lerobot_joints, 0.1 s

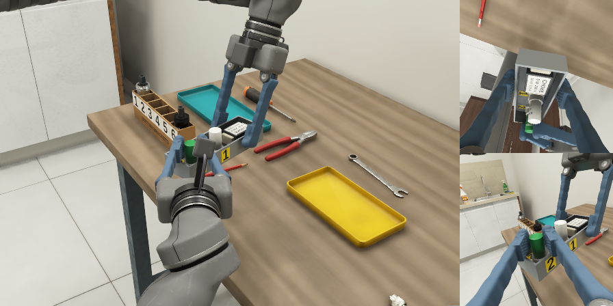R joints 22 30 -40 114 -91 39 -66, 468 64 1003, 22 98 0, 98 -22 1, 19. L joints 91 27 -94 69 -104 116 32, 563 129 979, -35 -20 -92, 48 -88 1, 59. Camera 308 -609 1419, 27 81 -53, 95 -32 0
{"right_j1.pos": 22.0, "right_j2.pos": 30.1, "right_j3.pos": -39.9, "right_j4.pos": 114.0, "right_j5.pos": -91.2, "right_j6.pos": 39.3, "right_j7.pos": -65.9, "right_grip.pos": 15, "left_j1.pos": 91.2, "left_j2.pos": 26.6, "left_j3.pos": -93.8, "left_j4.pos": 68.7, "left_j5.pos": -104.2, "left_j6.pos": 116.4, "left_j7.pos": 32.2, "left_grip.pos": 48}

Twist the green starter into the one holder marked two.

{"right_j1.pos": 22.0, "right_j2.pos": 30.1, "right_j3.pos": -40.1, "right_j4.pos": 114.4, "right_j5.pos": -92.1, "right_j6.pos": 38.5, "right_j7.pos": -64.5, "right_grip.pos": 31, "left_j1.pos": 91.2, "left_j2.pos": 26.8, "left_j3.pos": -93.6, "left_j4.pos": 69.0, "left_j5.pos": -104.3, "left_j6.pos": 116.3, "left_j7.pos": 32.8, "left_grip.pos": 40}
